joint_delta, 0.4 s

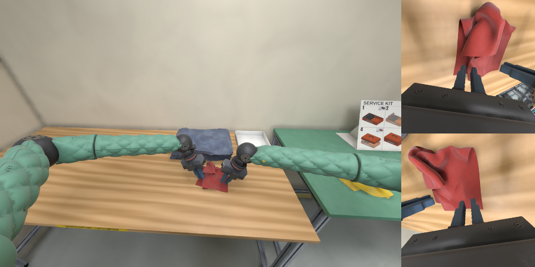R joints 74 48 -93 117 -101 61 -106, 660 -88 839, 3 37 -93, -8 -92 -37, 14. L joints 78 40 -96 108 93 -61 47, 685 32 839, -13 -40 -91, -27 -87 42, 12. Torso joints 676. Base. Head 3 33. Camera 153 4 1455, 83 4 -55, 5 -100 0

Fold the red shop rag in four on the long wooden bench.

R490495497491491493498500 L491494498488494505495500 B500500500
